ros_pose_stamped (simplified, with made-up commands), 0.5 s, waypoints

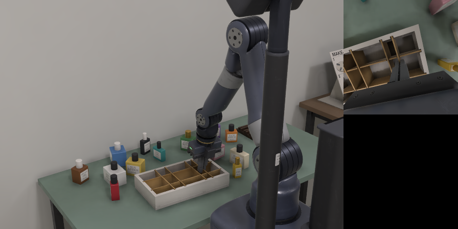R 395 24 53, 19 -2 -98, -7 -100 0, 2. Base. Camera -799 908 899, 77 -49 -39, -55 -84 -2
pose: {position: {x: 0.3948, y: 0.0235, z: 0.0531}, orientation: {x: 0.995, y: -0.036, z: 0.097, w: 0.005}}
gripper: {position: 0.0019}
base: {forward: 0.0000, left: 0.0000, turn_left: 0.000}

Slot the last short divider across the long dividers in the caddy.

pose: {position: {x: 0.3947, y: 0.0233, z: 0.0533}, orientation: {x: 0.995, y: -0.036, z: 0.097, w: 0.005}}
gripper: {position: 0.0128}
base: {forward: 0.0003, left: 0.0000, turn_left: 0.000}
